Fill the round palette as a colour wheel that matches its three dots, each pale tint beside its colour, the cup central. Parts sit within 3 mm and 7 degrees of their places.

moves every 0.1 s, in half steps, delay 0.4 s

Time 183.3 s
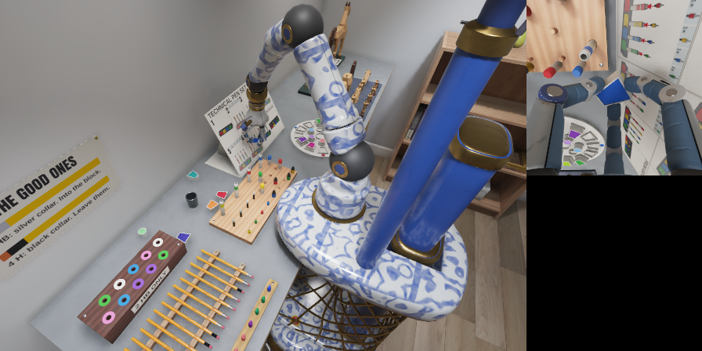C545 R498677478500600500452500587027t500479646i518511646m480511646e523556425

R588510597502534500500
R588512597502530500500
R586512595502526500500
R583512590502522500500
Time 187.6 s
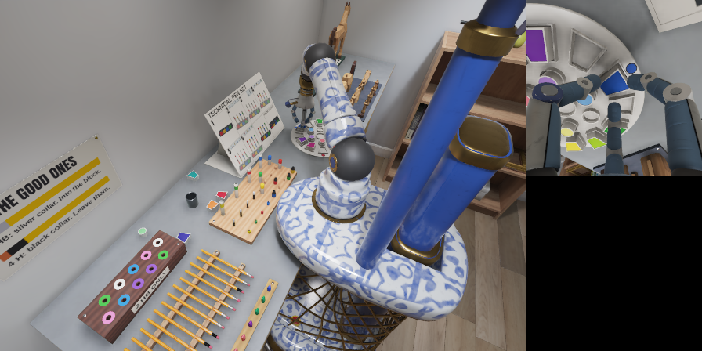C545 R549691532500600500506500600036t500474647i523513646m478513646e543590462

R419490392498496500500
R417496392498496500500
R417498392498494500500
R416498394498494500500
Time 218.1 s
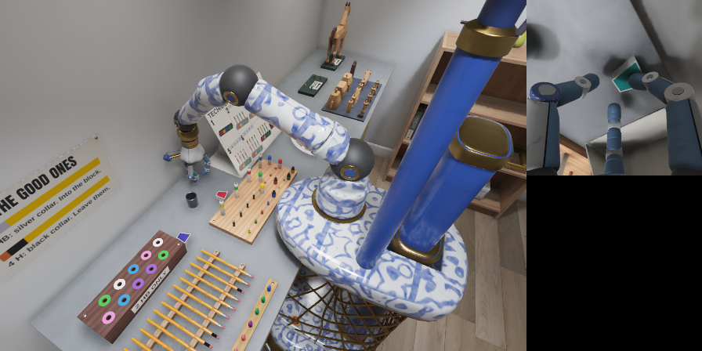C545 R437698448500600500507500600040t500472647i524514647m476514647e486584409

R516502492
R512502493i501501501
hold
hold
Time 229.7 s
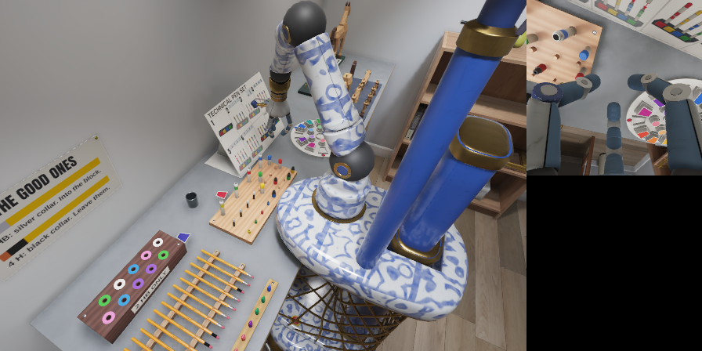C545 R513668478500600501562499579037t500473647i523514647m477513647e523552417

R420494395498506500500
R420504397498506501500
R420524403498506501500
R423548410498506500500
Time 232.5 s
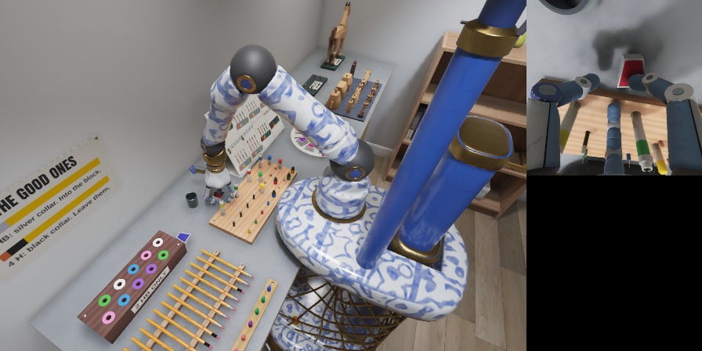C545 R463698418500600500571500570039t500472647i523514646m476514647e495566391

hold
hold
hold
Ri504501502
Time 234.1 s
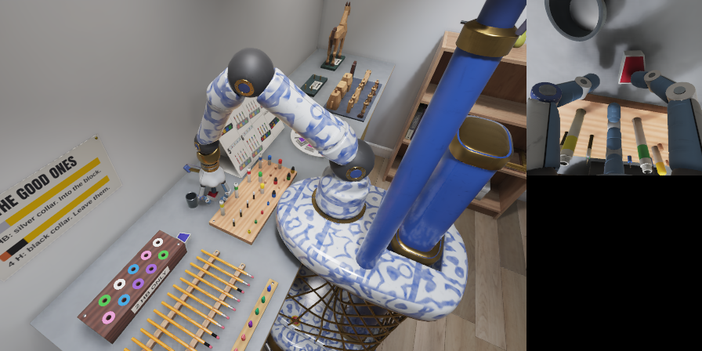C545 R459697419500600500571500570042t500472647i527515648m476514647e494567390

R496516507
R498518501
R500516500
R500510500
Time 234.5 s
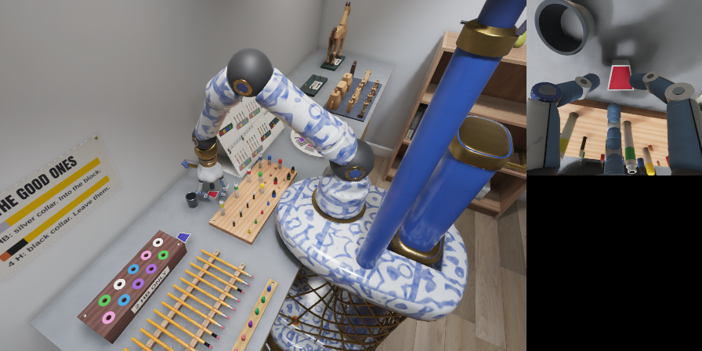C545 R456697424500600500571500571040t500472647i525514647m476514647e493568392

hold
hold
Rt500501500m501499500
Rt500506500i495497500m505497500
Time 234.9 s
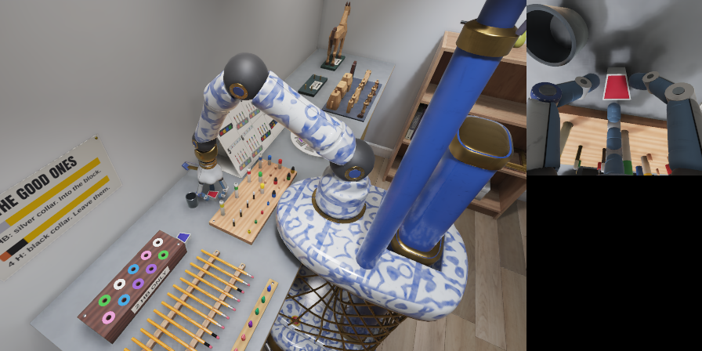C545 R456700425500600500571500571040t500472647i525514647m476514647e491571394

hold
Rt500506500m505497500
Rt500506500i495497500m505497500
Rt500501499i499499499m502499499
Rt500504498i494497497m506497497
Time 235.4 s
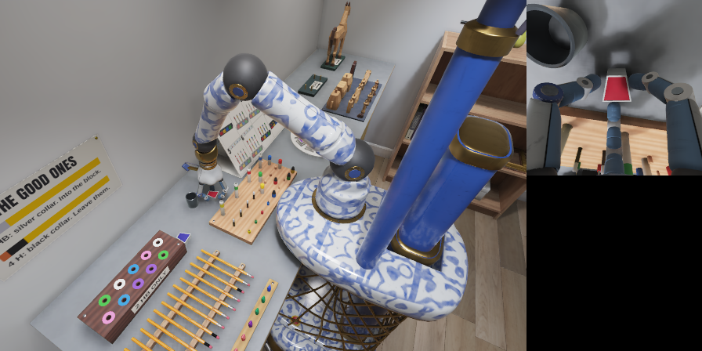C545 R456701425500600500571500571034t500475647i523513647m478512647e491571394

Rt500507496i490494495m510495495
Ri491495496m509495496
R500490500
R502474500t500506498
R503450503500502500500
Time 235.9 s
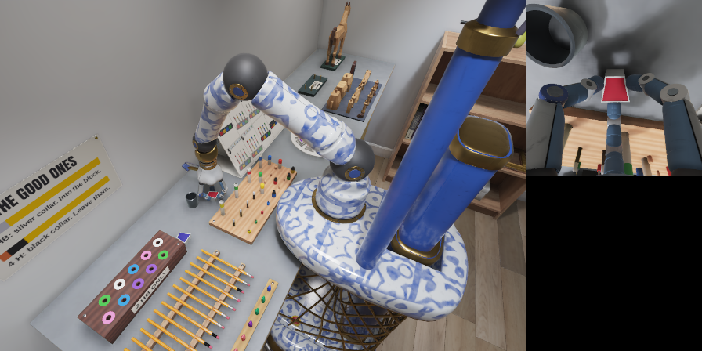C545 R456701425500600500571500571029t500478647i520512647m481511647e491571394

R509426506500504500500
R523408516500512500500
R542400531500520500500
R565408546498526500500
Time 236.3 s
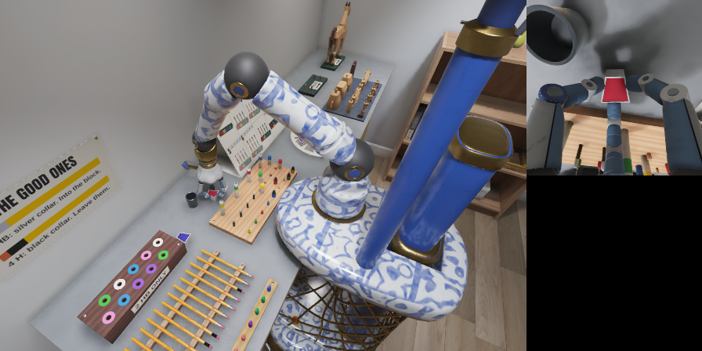C545 R456698425500600500571500571027t500479646i520512646m482510647e492570393

R585428557499532498500
R598452562500536498500
R606472564500538498500
R610488565500540498500
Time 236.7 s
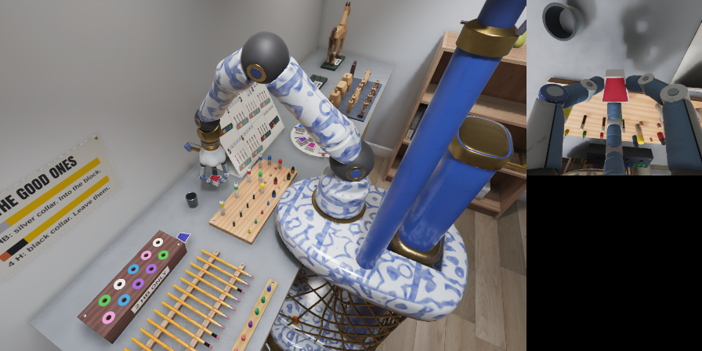C545 R461679428499600500577500564027t500479646i520512646m482510646e503558390

R612500566500540498500
R612508564500540498500
R614514564500540498500
R612518564500540498500
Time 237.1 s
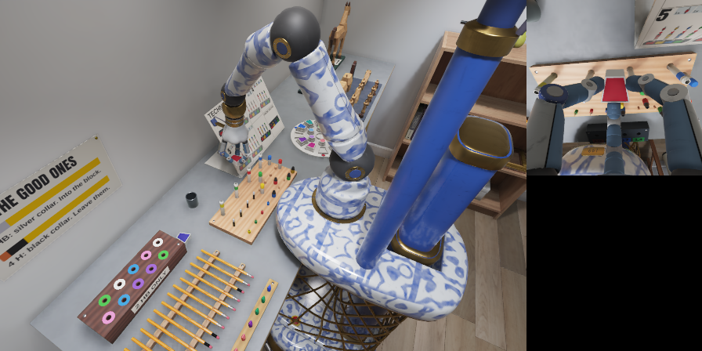C545 R481668441499600500591501542027t500479646i520512646m482510646e517549394

R610520563500540498500
R608522565500540498500
R607522567500540498500i492494497
R607520567500538498500
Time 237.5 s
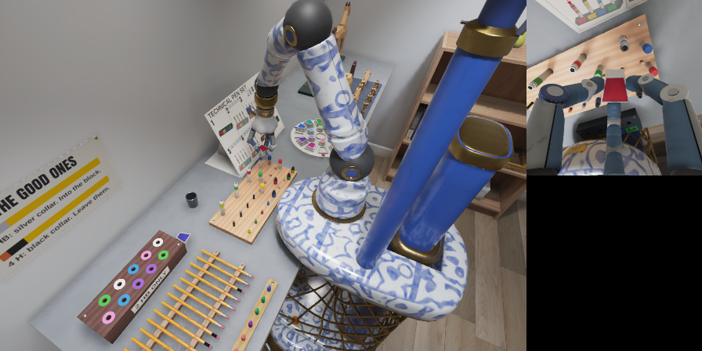C545 R506669455499600500599501513027t500479646i520512646m482510646e522547402

R608520565500538498500
R610522565500538498500
R610522563502534499500
R602530557502528499500
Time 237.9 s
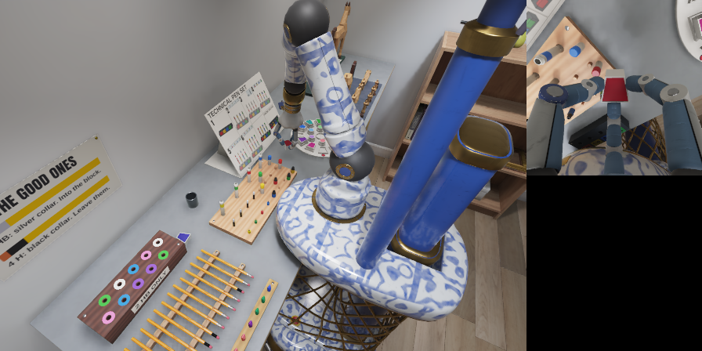C545 R530674469499600500598501482027t500479646i520511646m482510646e523551415

R591540548502522500500
R568550535502514500500
R540556520502508499500
R519550509
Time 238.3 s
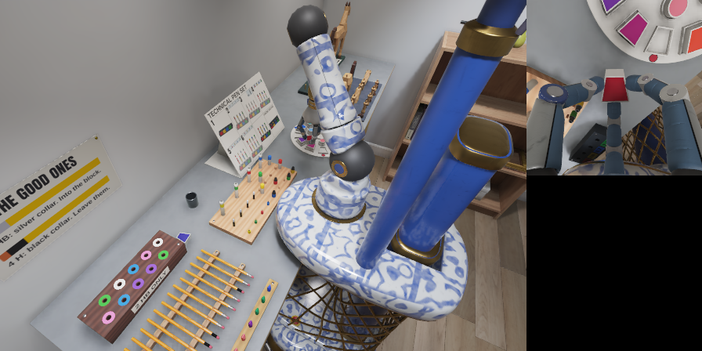C545 R554679484500600499590500456027t500479646i520511647m482510646e528559433

R505538503
R500522500
R498508500500500500500
R498500500
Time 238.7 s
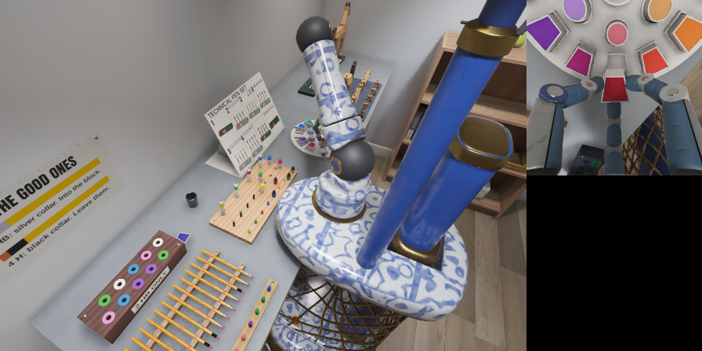C545 R569689492500600500583500445027t500479646i520511647m482510646e534569447

hold
hold
R498502500500502500500
R496506501500504500500
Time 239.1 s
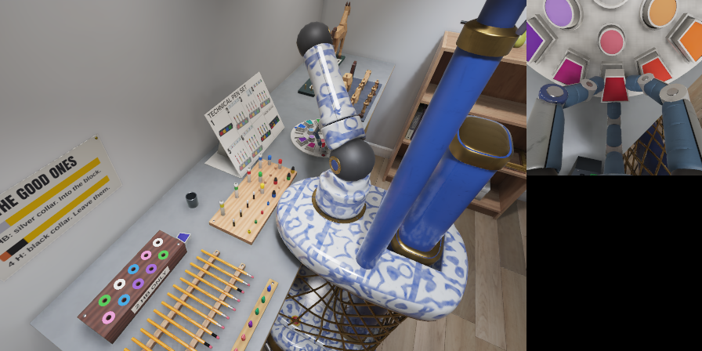C545 R570695492500600500583500445027t500479646i520511647m482510646e535572450

R496510501500504500500
R498512500
R500512500
R500510500
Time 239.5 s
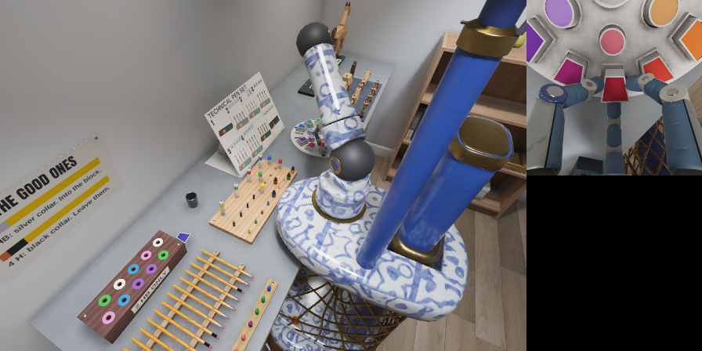C545 R570695492500600500583500444027t500479646i520511647m482510646e535572450

R500506500
hold
hold
Ri491495496m507496497
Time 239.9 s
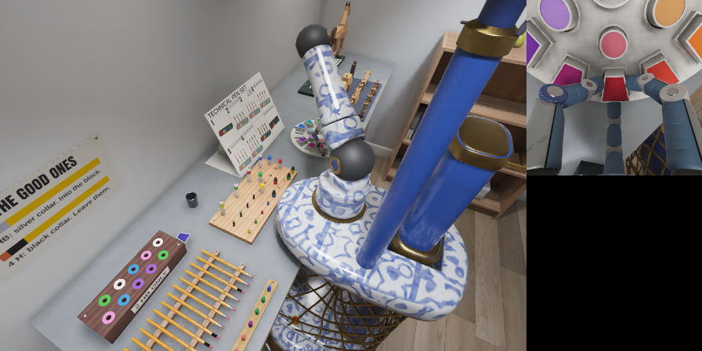C545 R569698492500600500582500443027t500479647i520511647m482510646e535574451

hold
hold
R500502500
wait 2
Rt500505498i494496497m505497498
Rt500501499i498499499m501499499
Rt500499500i501500500m499500500
Rt500499500i501501500m499501500
Rt500498500i502501500m498501500
Rt500497500i502501500m498501500
Rt500497500i503501500m497502500
Ri501501500m497502500
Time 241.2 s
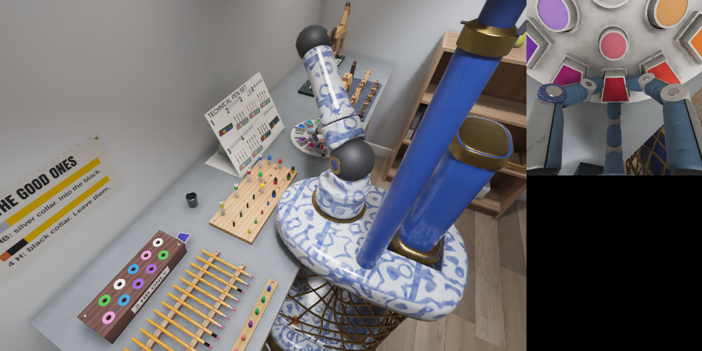C545 R569699492500600500582500443029t500477647i521512646m481510647e535574452

R498494500
R498480500t500499500
R497460497
R482434490
R460420478500498500500
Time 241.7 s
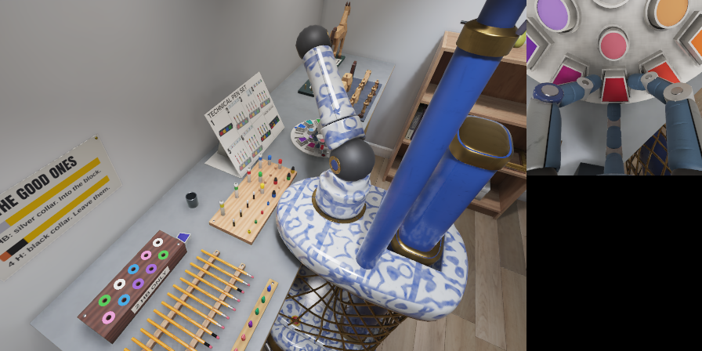C545 R569699492500600500582500443036t500474647i523513646m478512647e535574452

R428430458500494500500
R401452441498492500500e448452416
R387474430498490500500e449462414
R387488424498488500500
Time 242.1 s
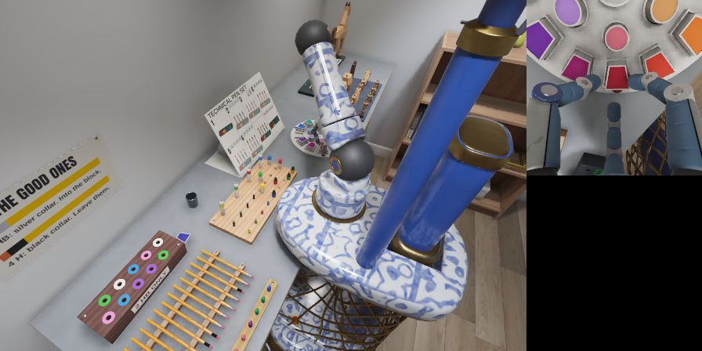C545 R568690491500600500582500443037t500473647i523513646m477513647e533569446

R389494420498486500500
R390494418498486501500
R393494415498486501500
R395496413498484500500
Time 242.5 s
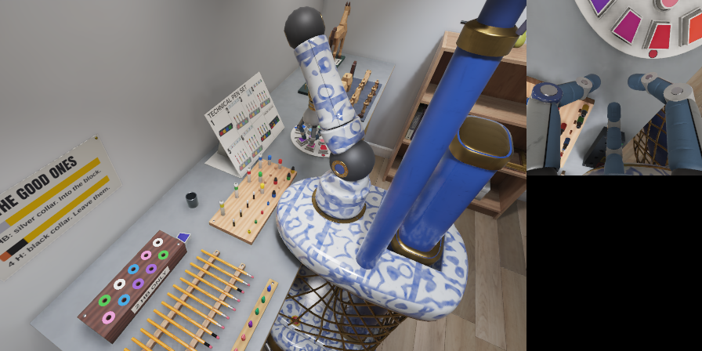C545 R548679480500600501585500448037t500473647i523513646m477513647e524557428

R395496413500484500500
R396496411500486502500
R396498409498486501500
R396498411498484501500
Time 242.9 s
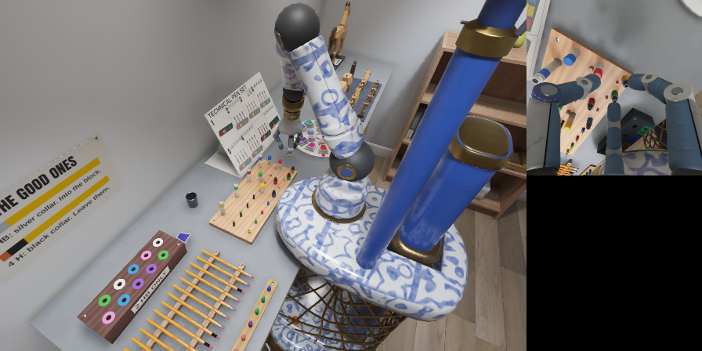C545 R524677462500600500590500457037t500473647i523513646m477513647e518552410

R396498411498484501500
R400500408498484501500
R401500407500484502500
R399500406500486502500
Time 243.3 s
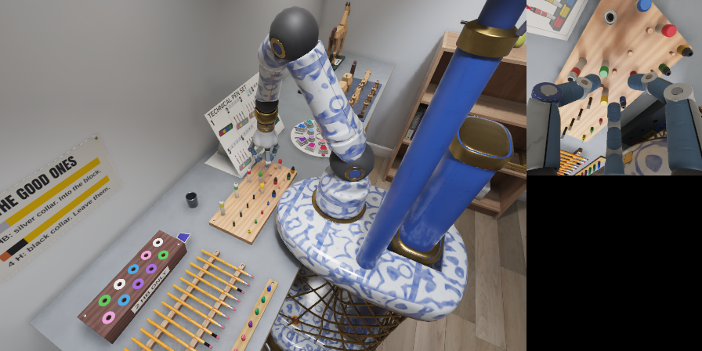C545 R501677442501600501595500467037t500473647i523513646m477513647e514550393

R403502405498486501500
R406502402498486501500
R410502396498486501500
R413506397500486502500
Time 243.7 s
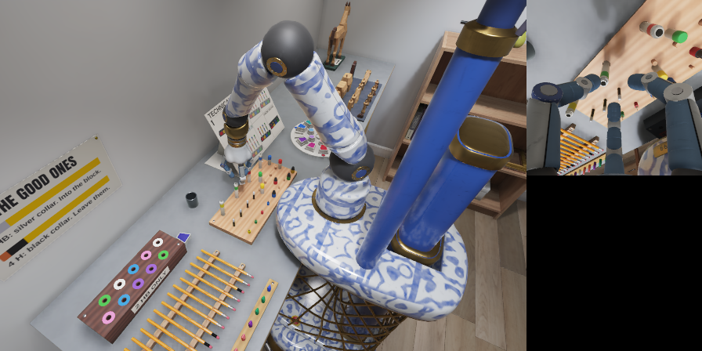C545 R479677422500600501598500479037t500473647i523513646m477513647e511552379

R421520401500488502500
R434536412498492501500
R455552438498494501500
R474558463
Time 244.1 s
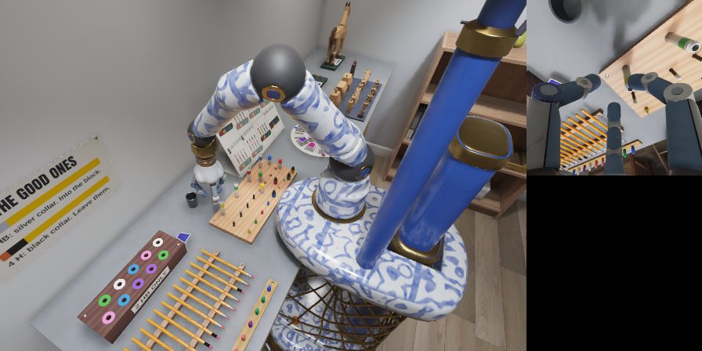C545 R458677400501600500599499489037t500473647i523513646m477513647e506558367

R489548485500498502500
R497534497
R500518502
hold
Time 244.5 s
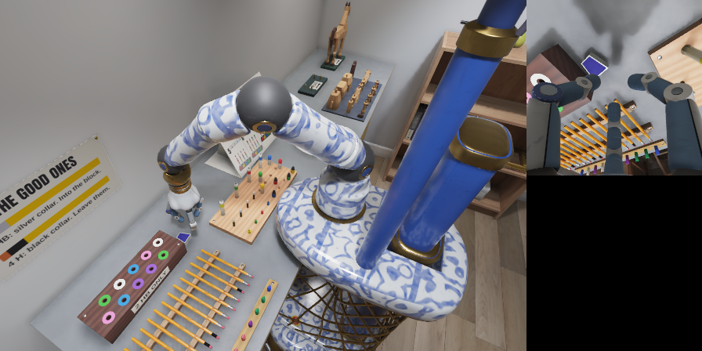C545 R444684381501600500600499497037t500473647i523513646m477513647e500568357

hold
hold
hold
R502504500500498500500t500499500i501501500m498501500
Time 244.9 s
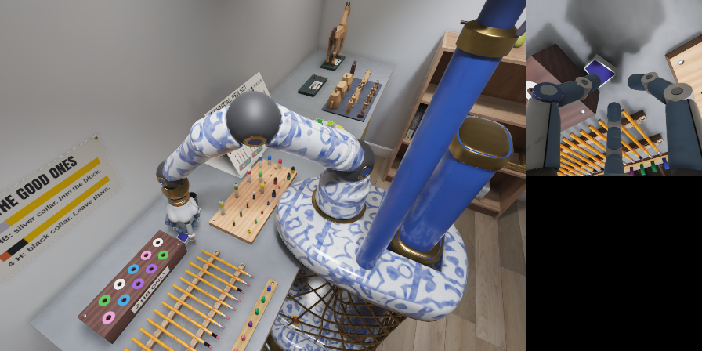C545 R442692379500600500600500498037t500473647i523513646m477513647e496573356

R506508499
R508514500500498500500t500499500m499501500
R506520499
R504522499
R502518499
